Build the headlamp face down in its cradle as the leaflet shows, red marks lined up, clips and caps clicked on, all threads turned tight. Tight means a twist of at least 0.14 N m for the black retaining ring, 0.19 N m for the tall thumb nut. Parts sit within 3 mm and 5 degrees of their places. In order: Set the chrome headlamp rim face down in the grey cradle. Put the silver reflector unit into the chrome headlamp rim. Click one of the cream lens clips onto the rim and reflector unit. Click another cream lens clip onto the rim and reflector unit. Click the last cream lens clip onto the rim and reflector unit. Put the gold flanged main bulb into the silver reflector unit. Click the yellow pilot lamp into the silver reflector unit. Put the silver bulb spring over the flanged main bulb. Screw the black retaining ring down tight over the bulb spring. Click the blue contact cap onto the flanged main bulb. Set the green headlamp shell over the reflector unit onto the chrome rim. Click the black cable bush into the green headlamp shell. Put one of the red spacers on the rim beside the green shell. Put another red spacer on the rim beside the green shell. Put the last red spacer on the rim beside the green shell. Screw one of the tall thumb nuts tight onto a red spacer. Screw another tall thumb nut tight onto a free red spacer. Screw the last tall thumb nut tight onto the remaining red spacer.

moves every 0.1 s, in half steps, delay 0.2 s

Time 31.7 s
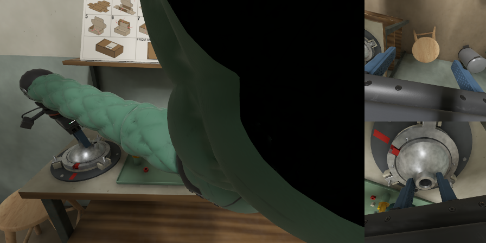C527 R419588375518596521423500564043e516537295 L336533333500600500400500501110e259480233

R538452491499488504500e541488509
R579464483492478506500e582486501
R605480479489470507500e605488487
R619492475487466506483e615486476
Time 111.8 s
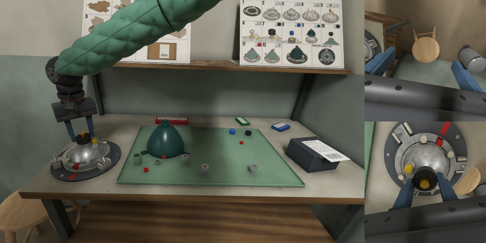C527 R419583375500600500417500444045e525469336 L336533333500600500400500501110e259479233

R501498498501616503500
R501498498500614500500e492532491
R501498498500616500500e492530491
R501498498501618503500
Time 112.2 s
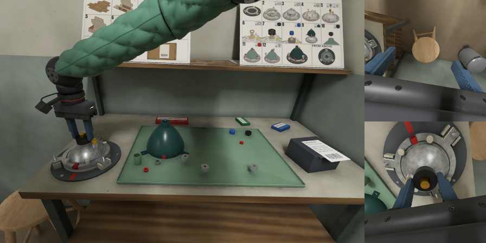C527 R419583375500600500403500524045e527474335 L336533333500600500400500501110e259479233

R501498498501616503500e495532490
R503498497500618500500
R503498499500616500510e494534487
R503498499501586503508
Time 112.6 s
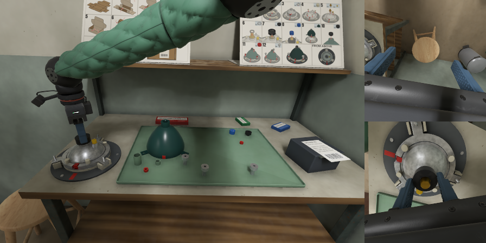C527 R419583375500600500454500589045e529479333 L336533333500600500400500501110e259479233

R501498498501542503500
R501498496500510500500
hold
R503498499500472500500e484494505
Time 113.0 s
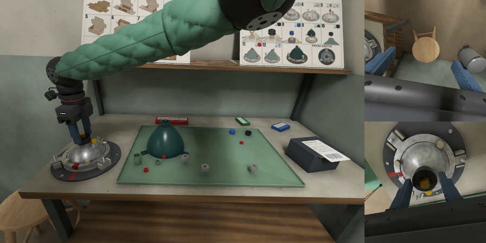C527 R419583375500600500502500600053e530484331 L336533333500600500400500501110e259479233

R503496499500428500500
R503494499502398501500e481478513
R501496498500390500500
R503496499500386500500e477480512
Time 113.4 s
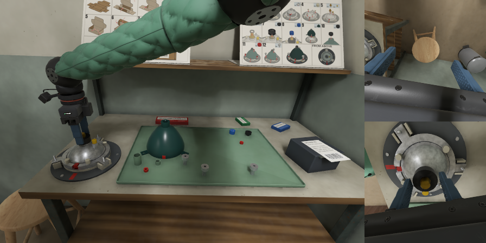C527 R419583375500600500470500595053e529482331 L336533333500600500400500501110e259479233

R503498497500388500500
R503496499500386500500e478482510
R501498496500386500500
R500494500500388500500e474484510
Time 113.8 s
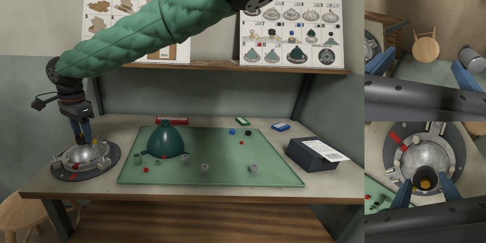C527 R419583375500600500410500543053e528476334 L336533333500600500400500501110e259479233

R501498496500388500500
R501496498500390500500e476484509
R503496497501388498500
R503494499501388498500e477486507
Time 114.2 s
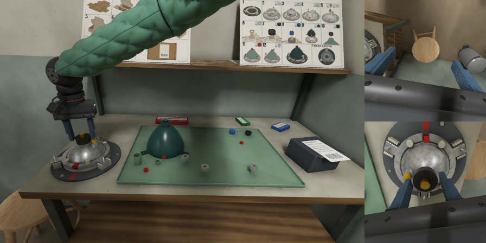C527 R419583375500600500407500464053e526472335 L336533333500600500400500501110e259479233

R503498497500388500500
R503496499500386500500e477494505
R503498497500386500500
R501496498500386500500e477492505
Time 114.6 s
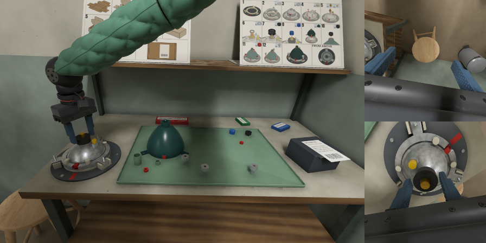C527 R419583375500600500462500408053e525468337 L336533333500600500400500501110e259479233

R501498498500386500500
R501496498500386500500e477492505
R503496497500388500500
R503494499500388500500e480494504
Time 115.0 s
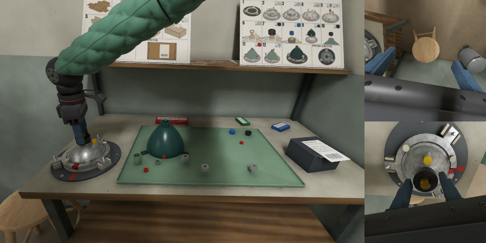C527 R419583375500600500542500409053e523465338 L336533333500600500400500501110e259479233

R503498497500388500500
R501496498502386501500e478498503
R503498499502390501460
R503496499500414500460
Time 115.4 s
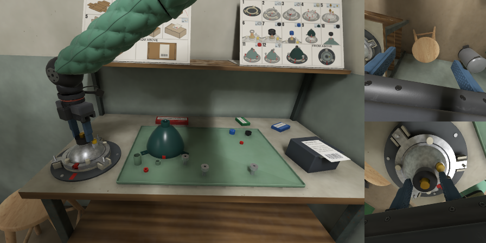C527 R419583375500600500595500468053e522462339 L336533333500600500400500501110e259479233

R503498497500462500460
R501496498500490500460
R503496499500500500490
R503496497500500500490
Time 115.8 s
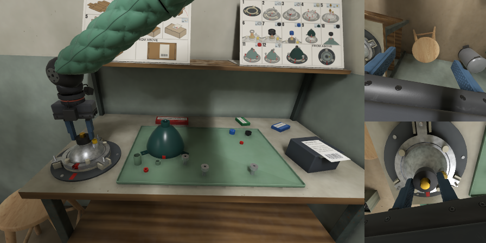C527 R419583375500600500599500516045e521461339 L336533333500600500400500501110e259479233

R503496497500500500490
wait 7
R503494497
hold
hold
R503496497502508501500
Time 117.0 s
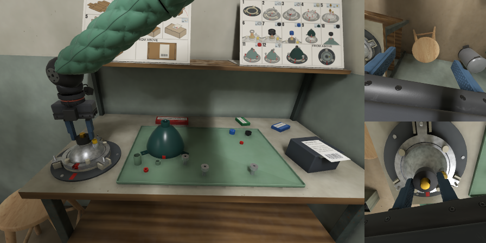C527 R419583375500600500599500516045e521461339 L336533333500600500400500501110e259479233

R503496497502546501500e503542490
R503496499500586500500
R503498499500606500500
R501496498500610500500e494528494
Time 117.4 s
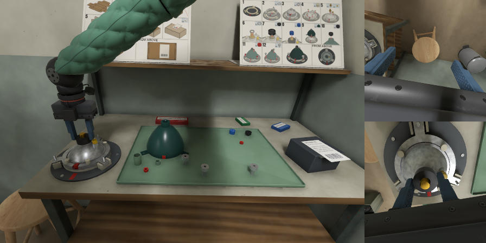C527 R419583375500600501600500503045e523463338 L336533333500600500400500501110e259479233

R499496496500612500500
R501496496500614500500e494526494
R501496498501616503500
R501496498499618502500e494526494
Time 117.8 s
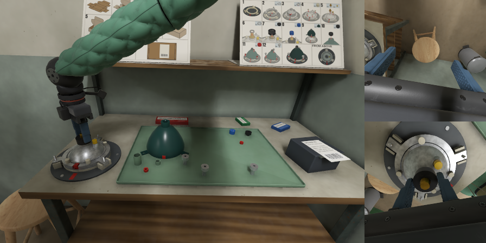C527 R419583375500600500572500431045e525469337 L336533333500600500400500501110e259479233

R503496497500616500500
R503496499500614500500
R501496498502614501500e492532491
R501496496502616501500e494526492
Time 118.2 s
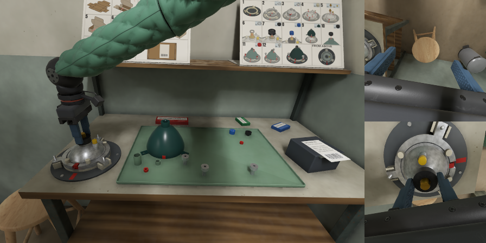C527 R419583375500600500496500400045e527473335 L336533333500600500400500501110e259479233

R501496498501618503500
R503496499499616502500e495532490
R503496497500618500500
R503496499500614500500e491532489
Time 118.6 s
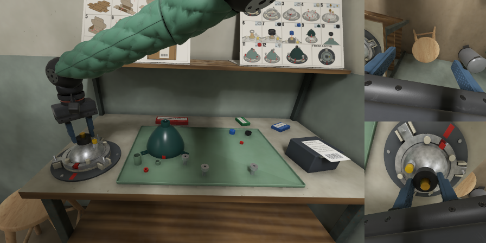C527 R419583375500600501423500436045e529478333 L336533333500600500400500501110e259479233

R501496498500614500500
R501496498502618501500e492534487
R501496496502618501500
R503496497501614503500e494534487
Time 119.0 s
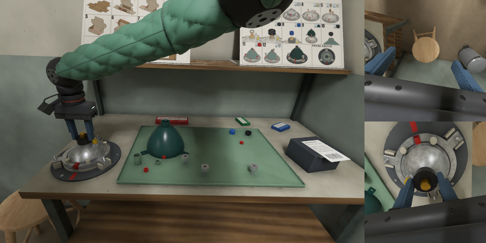C527 R419583375500600500401500515045e530484331 L336533333500600500400500501110e259479233

R503496499499614502500
R503496499500580500500
R501496498500536500500
hold
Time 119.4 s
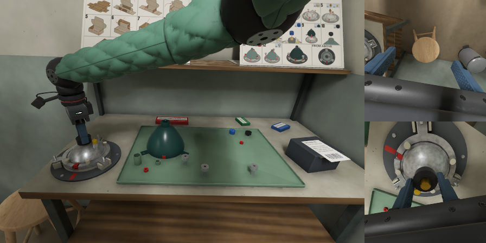C527 R419584375500600500444500583045e531491327 L336533333500600500400500501110e259479233

hold
R501496498502550501500e487514496
R501496498502584501500
R503498499500566500490
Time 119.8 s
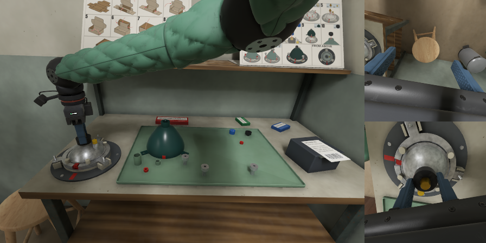C527 R419583375500600500456500590044e531492327 L336533333500600500400500501110e259479233

R503498499500530500490
R501498498502508501490
R501498498502502501490
R501498498500502500490
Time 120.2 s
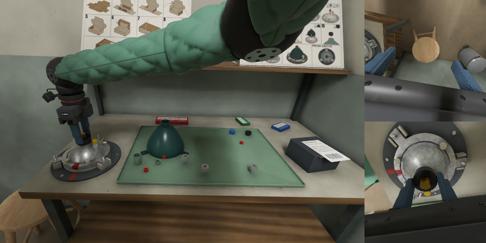C527 R419583375500600500494500600044e531496325 L336533333500600500400500501110e259479233

hold
hold
R501498498499502502510
R501498498500502500509
hold
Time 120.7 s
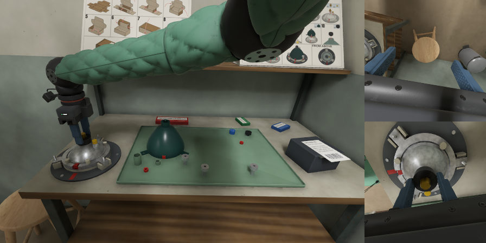C527 R419583375500600500495500600044e531496325 L336533333500600500400500501110e259479233

hold
hold
hold
hold
hold
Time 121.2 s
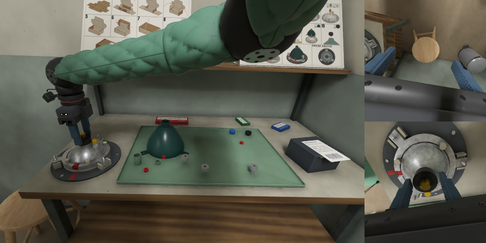C527 R419584375501600500495500600053e531496325 L336533333500600500400500501110e259479233

R503480499501500503500e494492506
R504458499e501482509
R518426504502498501500e517464514
R537410508503492499500
R573426521508484496500
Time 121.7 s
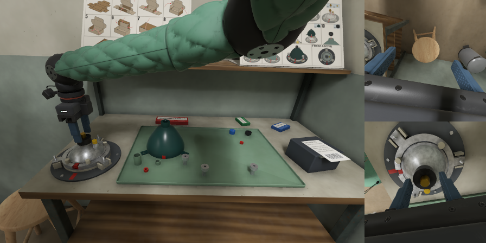C527 R419580375500600501496499600053e533494326 L336533333500600500400500501110e259479233

R605456532510478495485e568460497
R624484540513474494500e575464488
R626498540513474492500e570470485
R628504541514474490500e567476480
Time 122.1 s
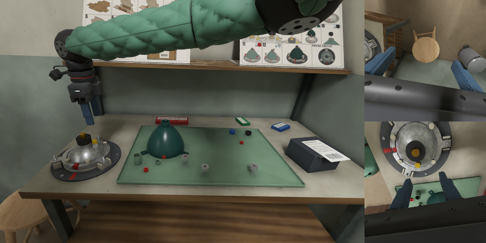C527 R433566380502600506485494599051e546484326 L336533333500600500400500501110e259480233

R626506540514474490500e566478477
R626502540514474490500e564474477
R626502540514474490500e560476475
R624504540514476490500e557480472
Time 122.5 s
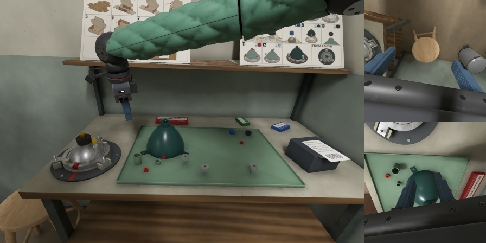C527 R459567389506599516466487593038e563478322 L336533333500600500400500501110e259479233

R628504541516476490500e556484470
R627504543516474488500e554482469
R623502542516476488500e547484471
R626504540516476488500e545484470
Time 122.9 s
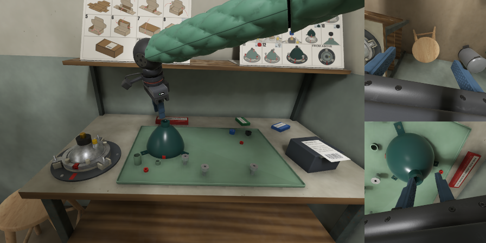C527 R485568398509596528448480583038e579472314 L336533333500600500400500501110e259479233

R622504539516476488500e544486468
R626504540517476487500e539488470
R628504541517476487500e534494471
R622502539517476487500e529496474
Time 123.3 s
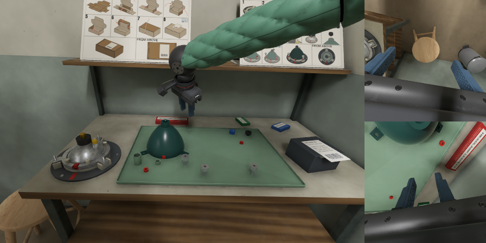C527 R511569408510591540433476570038e591467307 L336533333500600500400500501110e259479233

R626504540517476487500e528496473
R622506539517478487500e522498478
R620510539513478487500e513500487
R603530533502480488500e494500506
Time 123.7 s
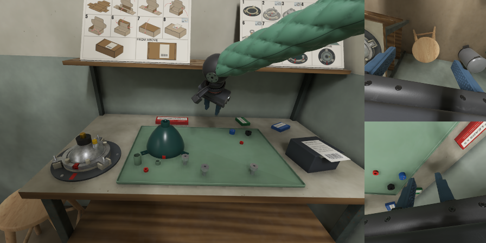C527 R537571417511584553419476554038e600465299 L336533333500600500400500501110e259479233

R584550527489484490500
R555570518475490494500
R529576509467496498500
R510572501465498499500
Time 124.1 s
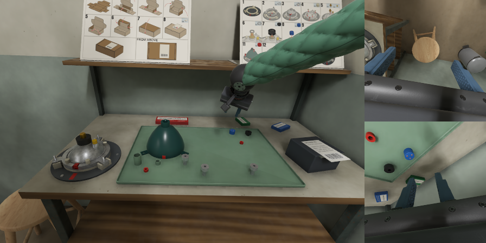C527 R559578425509583556410483541038e601464298 L336533333500600500400500501110e259479233

R501558496468498500500e426536554
R499530496481500500500
hold
R502498494
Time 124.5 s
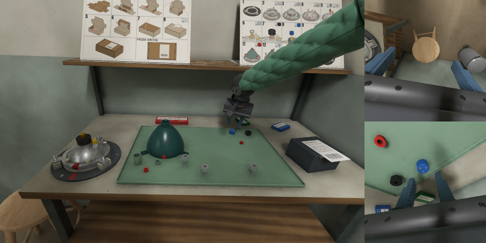C527 R563593427509593535409493541038e590468307 L336533334500600500400500501110e259479233

hold
hold
hold
R500500500
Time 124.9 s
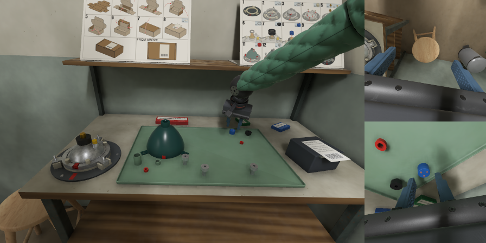C527 R563594426509594532409495542038e588469308 L336533333500600500400500501110e259479232

hold
hold
R501496496
hold
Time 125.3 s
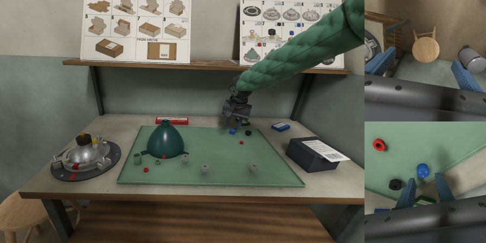C527 R562594427509594532409495542038e588469309 L336533333500600500400500501110e259479233

hold
R501506496492500499500
R502518494484500499500
R500530494484500499500
R501534496489500501500
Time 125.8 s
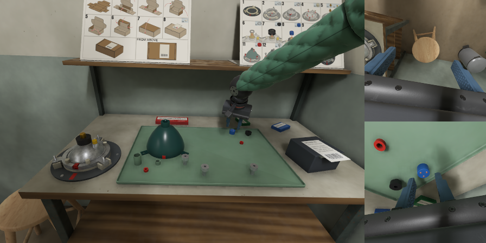C527 R563595426510595530409496542038e587470309 L336533333500600500400500501110e259479233

R501522496
hold
hold
R503494497500500500462
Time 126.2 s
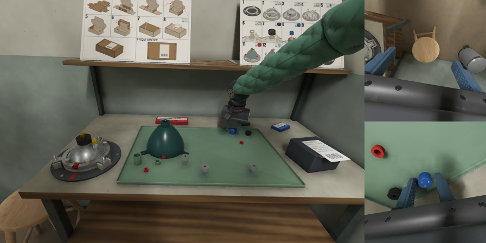C527 R562602426510597522409499542038e581475311 L336533334500600500400500501110e259479233

hold
hold
hold
hold
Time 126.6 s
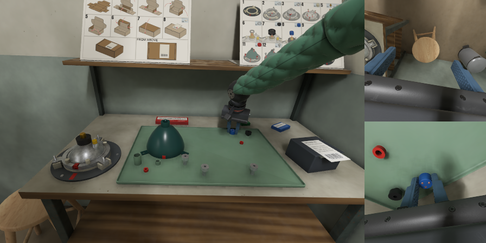C527 R563601426510597522409499542025e581475311 L336533333500600500400500501110e259479232

R501498498
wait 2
R501472498513500498500
R501442496526500498500
R504406493538500500500e568440465
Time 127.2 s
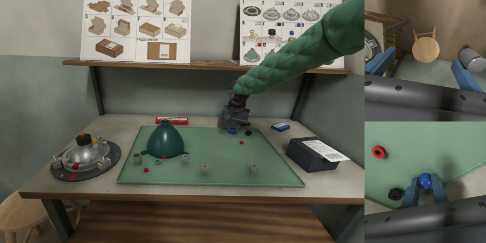C527 R562601426510597523409499542024e581475311 L336533333500600500400500501110e259479233

R497386491546500500500e574442454
R476380484544498500500e567458448
R450392478538494500500e548482456
R421428470521492499500e519492481
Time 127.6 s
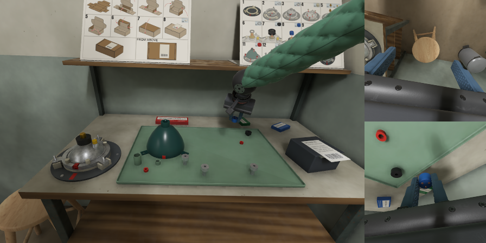C527 R562581425511586549409489540024e596463303 L336533333500600500400500501110e259479232

R398460465507492498500e491500510
R383484460495492496500e471504531
R381494460491490495500e462502540
R379496457489490496500e456504545
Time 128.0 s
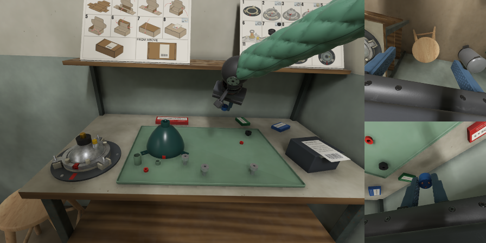C527 R544568418509579560407485534024e604459297 L336533333500600500400500501110e259479233

R380496455489490496500e451504547
R384496454489490496500e446504550
R384496456488490498500e441506552
R381496458486490498500e437508553
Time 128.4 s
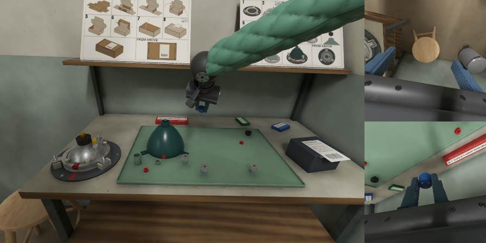C527 R519568410507583555404490528024e598459303 L336533334500600500400500501110e259479233

R383498458486490498500e433512552
R381496460488490498500e428510553
R383496458488490498500e427510550
R386496457488490498500e423510549
